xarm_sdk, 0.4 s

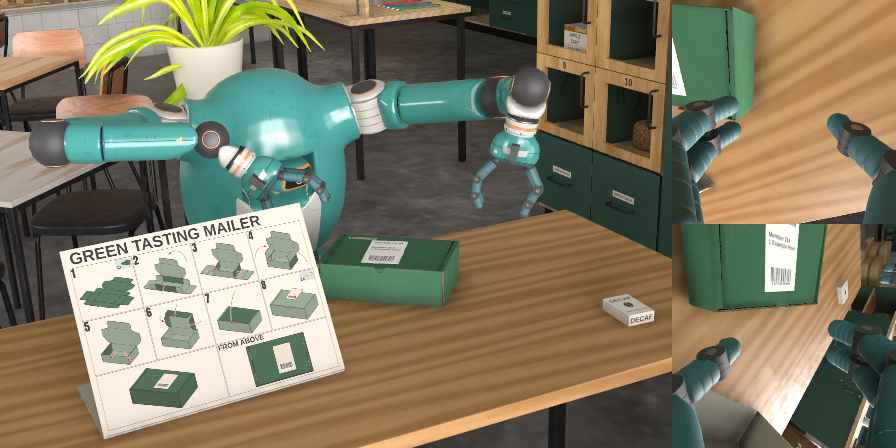R 452 -6 969, 28 72 -64, 24 59 77, 69, tips 0 -44 146, 12 43 147, -12 43 146. L 571 346 972, -13 -17 -98, 48 85 -21, 70, tips 0 44 146, 12 -43 146, -12 -43 147. Base. Camera 2252 -422 1608, -91 24 -34, 27 96 -5
right.set_servo_cartesian([452.3, -6.2, 968.8, 129.6, -0.1, 158.4])
right.set_gripper_position(467)
right.move_thumb(0.0, -43.8, 145.6)
right.move_index(11.5, 42.5, 146.6)
right.move_middle(-11.5, 42.8, 146.4)
left.set_servo_cartesian([571.3, 346.1, 972.2, -167.7, -1.3, 150.3])
left.set_gripper_position(470)
left.move_thumb(0.0, 43.8, 145.9)
left.move_index(11.5, -43.2, 146.4)
left.move_middle(-11.5, -42.9, 147.1)
base.move(0.0, 0.0, 0.0)

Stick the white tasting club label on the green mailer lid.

finish()
